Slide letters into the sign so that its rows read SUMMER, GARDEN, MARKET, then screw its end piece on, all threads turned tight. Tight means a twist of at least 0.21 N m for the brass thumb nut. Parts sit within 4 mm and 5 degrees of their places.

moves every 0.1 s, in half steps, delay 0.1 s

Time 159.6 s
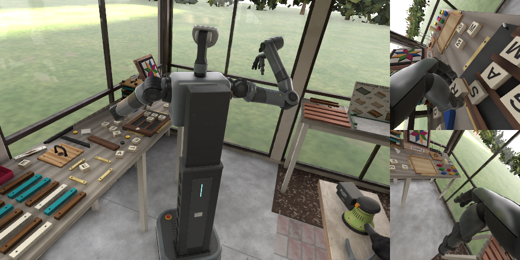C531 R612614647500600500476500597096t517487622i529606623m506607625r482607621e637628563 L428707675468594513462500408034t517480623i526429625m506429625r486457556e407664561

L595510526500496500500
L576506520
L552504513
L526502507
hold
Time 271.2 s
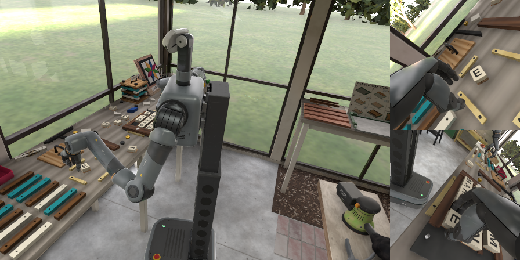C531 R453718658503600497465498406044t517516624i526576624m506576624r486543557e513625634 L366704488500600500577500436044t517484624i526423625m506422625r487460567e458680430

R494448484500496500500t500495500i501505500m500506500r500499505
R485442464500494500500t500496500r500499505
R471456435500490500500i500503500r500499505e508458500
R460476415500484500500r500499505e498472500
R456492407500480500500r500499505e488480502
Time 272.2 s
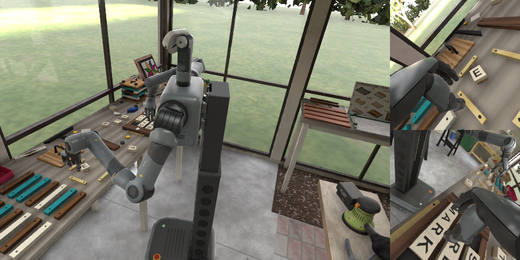C531 R437705623502600499494499400054t517512624i527581624m506582624r487540567e505611636 L366704488500600500577500436044t517484624i526423625m506422625r487460567e458680430

R458500407500470502500
R462502405500476502500
R468504401500486502500
R472504399e472544499
R476508397498502502500e474542497
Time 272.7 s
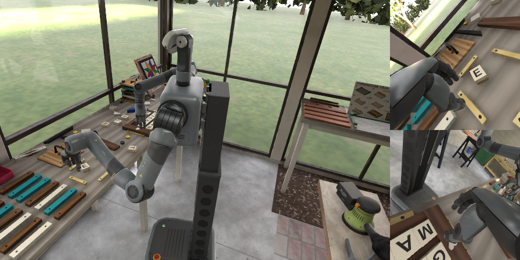C531 R427705600502600500515500401054t517512624i527581624m506582624r487540567e497619637 L366704488500600500577500436044t517484624i526423625m506422625r487460567e458680430

R480508398498506502500
R484510396500510502500
R488510396500516502500
R490510396500518502500
R492510400498520502500
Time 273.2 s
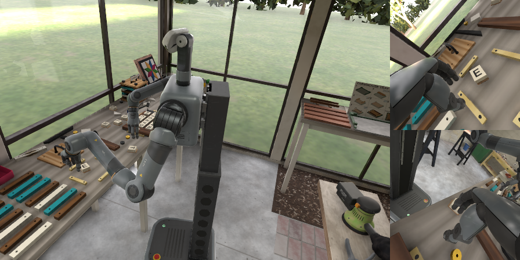C531 R421708570501600500506500400054t517512624i527581624m506582624r487540567e489635635 L366704488500600500577500436044t517484624i526423625m506422625r487460567e458680430

R494508418498518502500
R495506440500514502500
R499504468
hold
hold
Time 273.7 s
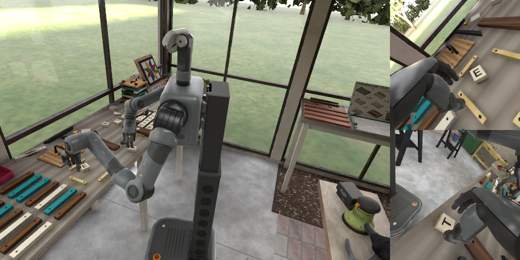C531 R420709554500600501495501400054t517512624i527581624m506582624r487540567e486643632 L366704488500600500577500436044t517484624i526423625m506422625r487460567e458680430

hold
hold
hold
R500500502
hold
hold
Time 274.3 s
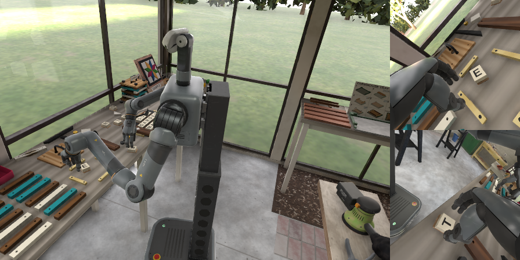C531 R420710554500600500495500400054t517512624i527581624m506582624r487540567e486642632 L366704488500600500577500436044t517484624i526423625m506422625r487460567e458680430

hold
R500512498
R502524496500498500500
R502532498
R500534498500498500500t500503500i500497500m500498500
R500532500t500505500i500495500m500495500
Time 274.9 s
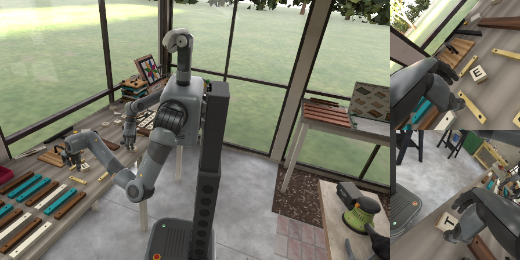C531 R420714554500600500495500400054t517512624i527581624m506582624r487540567e486645631 L366704488500600500577500436044t517484624i526423625m506422625r487460567e458680430

R502524500
R502514500t500504500i500495500m500496500
Rt500504500i500496500m500496500
R500500500t500504500i500496500m500496500
Rt500504500i500496500m500496500
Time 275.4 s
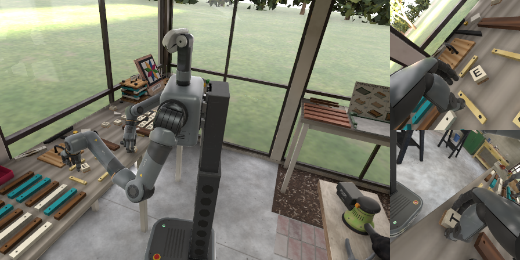C531 R420719554500600500496500400042t517517624i526575624m506577624r487540567e486647630 L366704488500600500577500436044t517484624i526423625m506422625r487460567e458680430

Rt500504500i500496500m500496500
Rt500499500i500501500m500496500
Rt500503499i500499500m500499500
Rt501512498i500495499m500497499r500500498
Rt501520496i499491499m500494498r500500497
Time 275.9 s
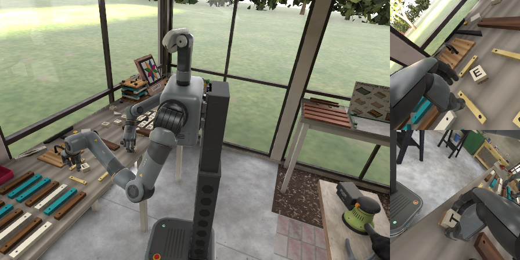C531 R420719554500600500496500400038t517519624i526573625m506573625r487540567e486647630 L366704488500600500577500436044t517484624i526423625m506422625r487460567e458680430

Rt501520495i499491498m500492497
Rt501520496i499489498m500490497r500500497
Rt502519496r500500497
hold
Rr500500497
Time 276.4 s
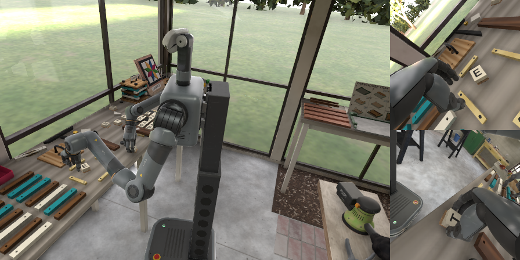C531 R420719554500600500496500400035t516521623i526572625m506572624r487540562e486647630 L366704488500600500577500436044t517484624i526423625m506422625r487460567e458680430

R500488498
R500470498
R498450506500504500500r500501497
R494434518500512500500
R489440532500522500500
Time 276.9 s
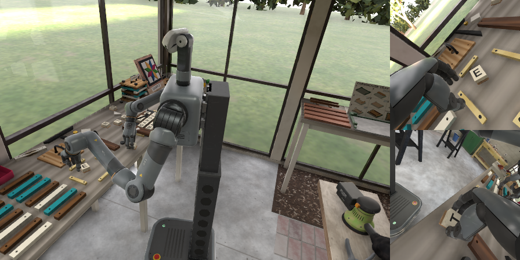C531 R419709555500600500492500400035t517521623i526572625m506572624r487541558e487641632 L366704488500600500577500436044t517484624i526423625m506422625r487460567e458680430

R485464546500530500500
R483486556498536500500r500502499
R485496560500538500500
R487500558500540500500
R489500556500538500500
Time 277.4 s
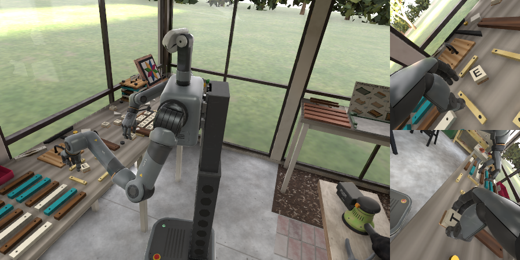C531 R416705569500600500461500408035t517521623i526572625m506572624r486543556e496629636 L366704488500600500577500436044t517484624i526423625m506422625r487460567e458680430

R491498554500538500500
R493498552500538500500
R495500552502538502500
R497500552502538502500
R499500550500538500500
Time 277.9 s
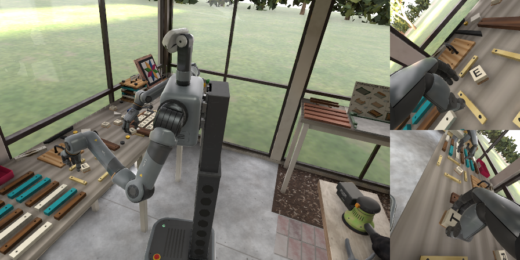C531 R414704584500600500431500428035t517521623i526572625m506572624r486543556e503620636 L366704488500600500577500436044t517484624i526423625m506422625r487460567e458680430

R501500548500538500500e544506493
R503500548500538500500e550522489
R505500548502538500500
R505500546502536500500
R507500546500536500500
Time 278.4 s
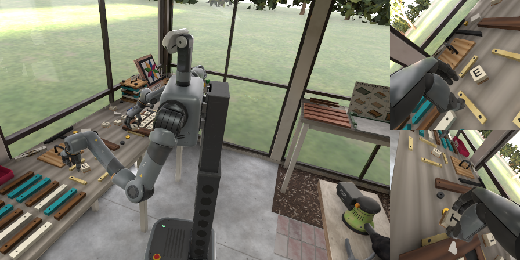C531 R415704597500600500410500457035t517521623i526572625m506572624r486543556e516625633 L366704488500600500577500436044t517484624i526423625m506422625r487460567e458680430

R509500546500538500500
R511502546502538500500
R511500544502538500500
R511500542500538500500t503519496
R513500542500538500500
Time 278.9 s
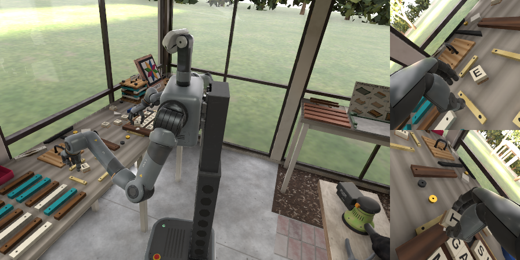C531 R417704609500600500401500487035t517521623i526572625m506572624r486543556e525633628 L366704488500600500577500436044t517484624i526423625m506422625r487460567e458680430

R515500544502538500500
R517500542502538500500
R517500542500538500500
R517500542500538500500
R519500542502538500500
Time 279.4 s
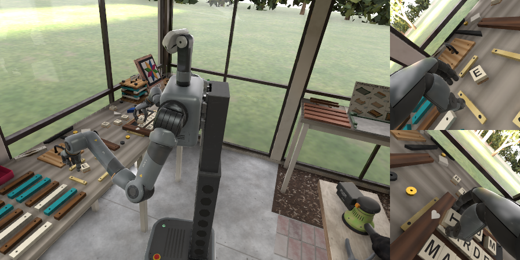C531 R422704622500600499404500527035t517521623i526572625m506572624r486543556e535643618 L366704488500600500577500436044t517484624i526423625m506422625r487460567e458680430

R521498542502538500500
R521498540500538500500
R521500540500538500500
R521500540502538500500
R521500542502538500500
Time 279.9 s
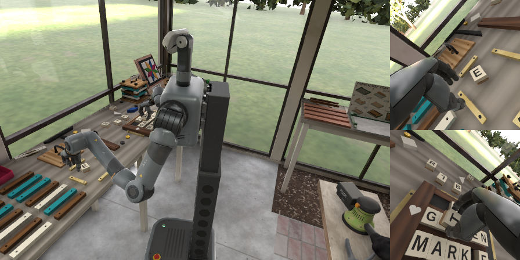C531 R429704633500600500419500559035t517521623i526572625m506572624r486543556e538651610 L366704488500600500577500436044t517484624i526423625m506422625r487460567e458680430

R523500543500538500500e500516484
R523502543500538500500
R525502543502538500500
R525502543502538500500
R525500541500538500500
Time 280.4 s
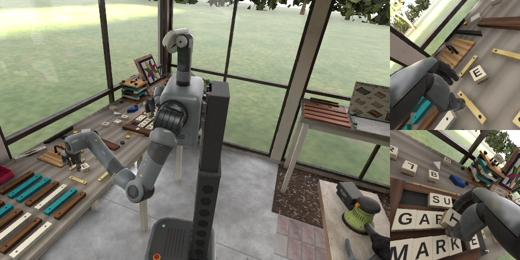C531 R435705644499600500445500584035t517521623i526572625m506572624r486543556e538656606 L366704488500600500577500436044t517484624i526423625m506422625r487460567e458680430

R527502541500538498500
R529502543500538498500
R529502543502538500500e490512496
R531502543502538500500
R531504541500538500500
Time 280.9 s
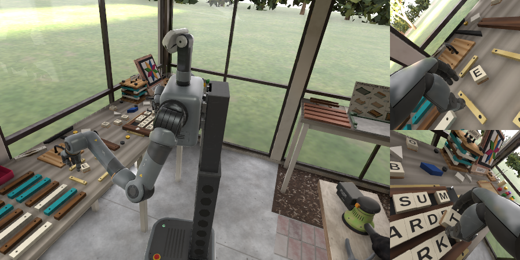C531 R443706656500600500478500598035t517521623i526572625m506572624r486543556e536660604 L366704488500600500577500436044t517484624i526423625m506422625r487460567e458680430

R531504541500538500500
R533502543502538498500
R533504543502538498500
R535506543500538500500
R537504543500538500500e484510504
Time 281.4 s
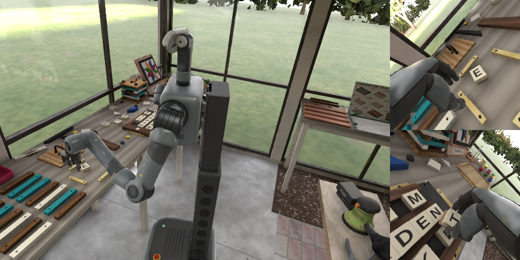C531 R453707667500600500514500599035t517521623i526572625m506572624r486543556e531665602 L366704488500600500577500436044t517484624i526423625m506422625r487460567e458680430

R535504539500536500500e486506506
R533504535502532500500
R524504523502522500500
R510502510500510500500
R502500502
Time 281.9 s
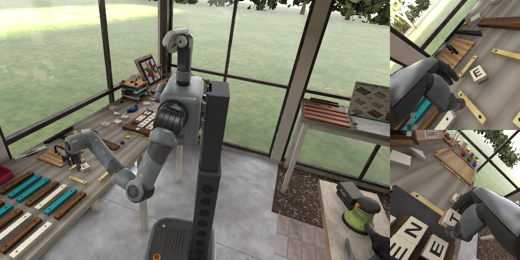C531 R460708674499600500537500593035t517521623i526572625m506572624r486543556e528667603 L366704488500600500577500436044t517484624i526423625m506422625r487460567e458680430

R500498500500500498500
hold
hold
R500514500502500502500
R502526500504498504500
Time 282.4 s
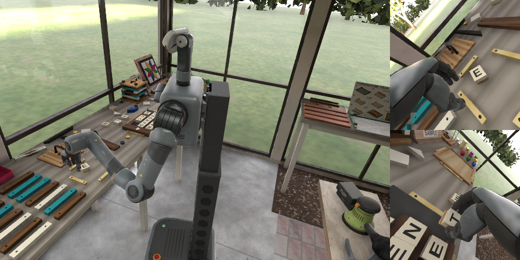C531 R460709674500600500537500593035t517521623i526572625m506572624r486543556e528667603 L366704488500600500577500436044t517484624i526423625m506422625r487460567e458680430

R502534500
R502534500502500502500
R500532500
R500526498500500502500
R496514492
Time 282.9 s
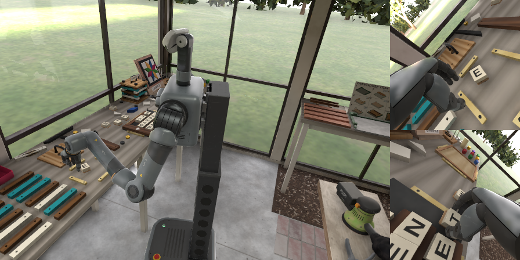C531 R460718674498600502536499593035t517521623i526572625m506572624r486543556e528669600 L366704488500600500577500436044t517484624i526423625m506422625r487460567e458680430

R494504486
R492500480
R492500478t501515497i499492498m500493498
R492500478t500505499i500497499m500498499e504498498
R492500480t500499500i500501500m500501500
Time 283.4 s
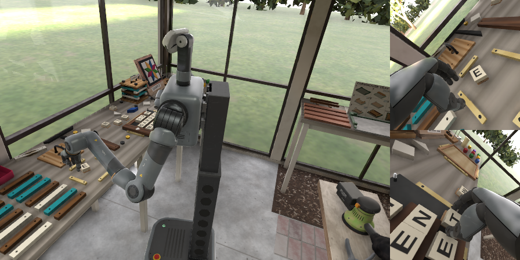C531 R458718669497600502536499593035t517521623i526573625m506573624r486543556e528669599 L366704488500600500577500436044t517484624i526423625m506422625r487460567e458680430

R496498488t500499500i500501500m500501500
Rt500498500i500502500m500502500
R500500500t500498500i500502500m500502500
Rt500497500i500503500m500503500
Rm500502500
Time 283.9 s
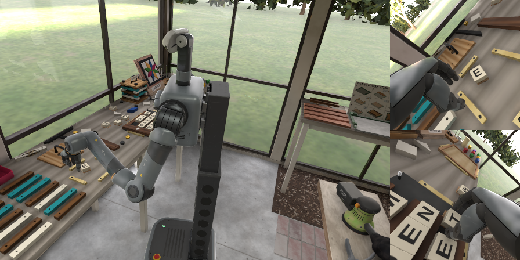C531 R457718668497600502536499593041t517518624i526576625m506576624r486543556e528669599 L366704488500600500577500436044t517484624i526423625m506422625r487460567e458680430

Rm500501500
R502496502492500502500
R502492504482500508500r500499502
R502490506474500509500r500499504
R504490508470500511500r500499505
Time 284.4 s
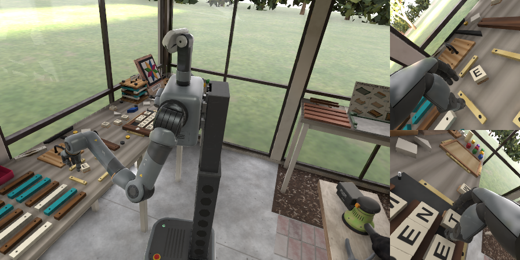C531 R458717668493599490536512593044t517516624i526577625m506577624r487542558e528669599 L366704488500600500577500436044t517484624i526423625m506422625r487460567e458680430

R502490508470500511500r500499505
R502490506472500509500r500499505
R498494496482500506500t500501500r500499505
R492496482r500499504
R489498472
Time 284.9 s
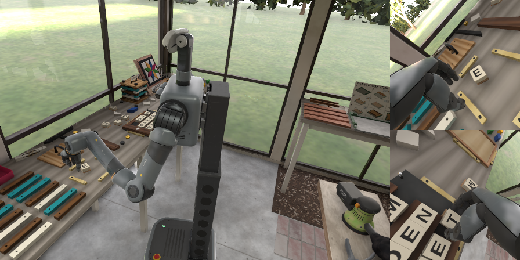C531 R457715667486595471534532588044t517516624i526577625m506577624r487541566e525670601 L366704488500600500577500436044t517484624i526423625m506422625r487460567e458680430

R489500468
R491502470
R491500472e506502494
R492500482
hold
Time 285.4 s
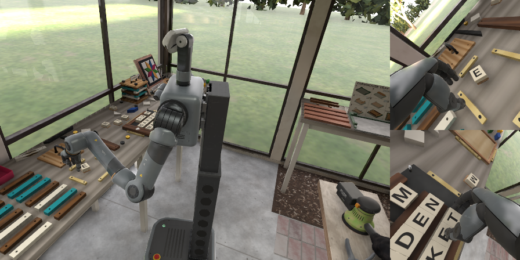C531 R455714660486595472535531588047t517517624i527581625m506581625r487540567e526671599 L366704488500600500577500436044t517484624i526423625m506422625r487460567e458680430

R500502498i500496500
R502502506i500495500m500495500
R502502508i499494500m500494500
hold
hold
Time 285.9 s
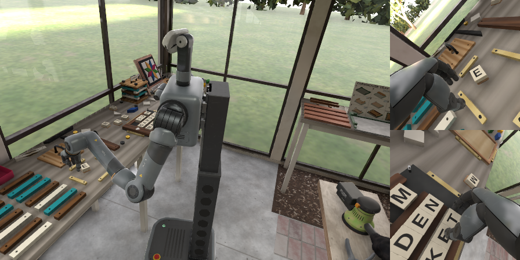C531 R455715662486595472535532588044t517517624i526577625m506577625r487540567e526671599 L366704488500600500577500436044t517484624i526423625m506422625r487460567e458680430

hold
R500484498
R500466502t500497500i500501499m500501499
R504454518502500494500t500495500i500504499m500504499
R511454540504500488500i501506500m500506500
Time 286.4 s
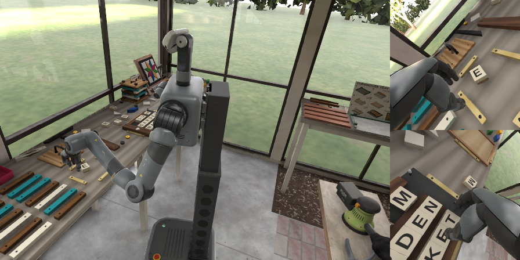C531 R455709663488595472535531589046t517515624i526577624m506577624r487540567e525670601 L366704488500600500577500436044t517484624i526423625m506422625r487460567e458680430

R519470566508500478500
R524492583511502472500e477464557
R524504587511502468500i500501500m500501500
R524504585513500466500
R524508585513500466500
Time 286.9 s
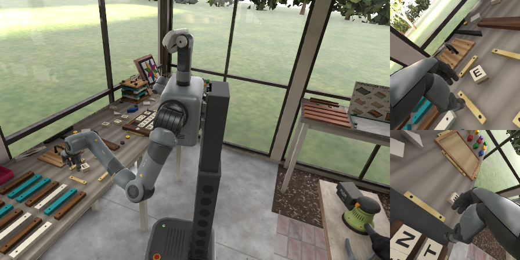C531 R462706683512597479541514590053t517512624i527582625m506582625r487540567e518661615 L366704488500600500577500436044t517484624i526423625m506422625r487460567e458680430

R526514587511502468500
R522516573509502476500
R517514554508500484500
R509508528504500490500
R504502506502500496500
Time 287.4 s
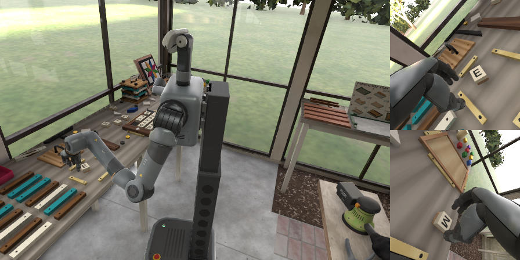C531 R468710700530594485543501590053t517512624i527582625m506582625r487540567e509657622 L366704488500600500577500436044t517484624i526423625m506422625r487460567e458680430

hold
R500500498
R500502500
R502516502
R506530500
